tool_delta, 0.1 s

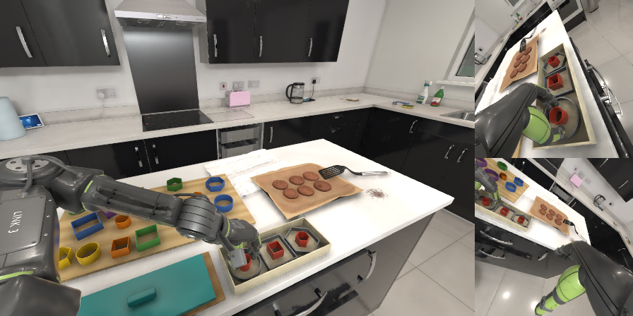R 418 244 154, 0 100 0, -16 0 99, 96, tips 15 -12 123, 21 106 124, 4 106 125, -13 107 122, -28 104 102. L 16 465 337, 2 100 0, -77 1 -63, 38, tips 15 -20 124, 24 -73 126, 7 -73 125, -10 -41 60, -22 -40 55. Base. Camera 1441, 0 46 89, 100 0 0

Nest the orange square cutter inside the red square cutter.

R500500500t500500500 L500500491500500500503t500501500i500498500m500499500r500501503l500500502 B500500500
